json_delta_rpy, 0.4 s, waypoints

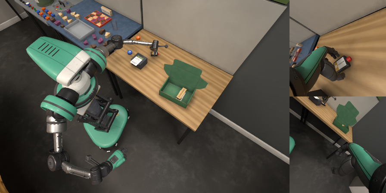R 487 -307 151, 6 14 -99, 34 93 15, 47, tips 15 16 125, 23 78 125, 6 78 125, -10 40 66, -21 39 60. L 366 702 35, -10 -2 -100, 32 -95 -1, 62, tips 15 -8 124, 24 -85 125, 6 -86 125, -10 -40 66, -21 -39 60. Base. Camera 706 -351 1124, -20 44 -88, 93 35 -4

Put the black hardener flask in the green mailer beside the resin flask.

{"right": {"position": {"x": -0.6, "y": 0.1, "z": 0.5}, "rotation": {"roll": -0.7, "pitch": 0.1, "yaw": 0.6}, "grip": 0.50, "thumb": {"thumb_x": -0.2, "thumb_y": 0.0, "thumb_z": 0.0}, "middle": {"middle_x": -0.1, "middle_y": -1.1, "middle_z": 0.0}, "ring": {"ring_x": 0.0, "ring_y": 0.1, "ring_z": -0.5}, "little": {"little_x": 0.2, "little_y": 0.0, "little_z": 0.1}}, "left": {"position": {"x": 0.0, "y": 0.0, "z": -20.0}, "rotation": {"roll": 0.1, "pitch": -0.1, "yaw": -0.5}, "grip": 0.66, "thumb": {"thumb_x": 0.1, "thumb_y": -0.1, "thumb_z": 0.0}, "index": {"index_x": 0.1, "index_y": -0.6, "index_z": 0.1}, "middle": {"middle_x": -0.1, "middle_y": 0.9, "middle_z": 0.7}, "ring": {"ring_x": 0.0, "ring_y": 0.1, "ring_z": -0.2}, "little": {"little_x": 0.4, "little_y": -0.1, "little_z": -0.7}}, "base": {"forward": 0.2, "left": 0.0, "turn_left": 0.0}}
